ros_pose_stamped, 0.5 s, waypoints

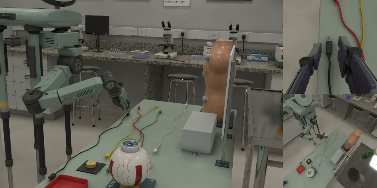R 570 -8 801, 11 67 -74, 99 0 15, 28. Base. Camera 1152 -1490 1294, -31 92 -25, 95 32 3
pose: {position: {x: 0.5705, y: -0.0076, z: 0.8012}, orientation: {x: -0.639, y: -0.679, z: -0.301, w: 0.202}}
gripper: {position: 0.0281}
base: {forward: 0.0000, left: 0.0000, turn_left: 0.000}

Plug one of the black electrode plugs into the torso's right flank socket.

pose: {position: {x: 0.5729, y: 0.0008, z: 0.7789}, orientation: {x: -0.640, y: -0.679, z: -0.297, w: 0.203}}
base: {forward: -0.0001, left: -0.0001, turn_left: 0.000}
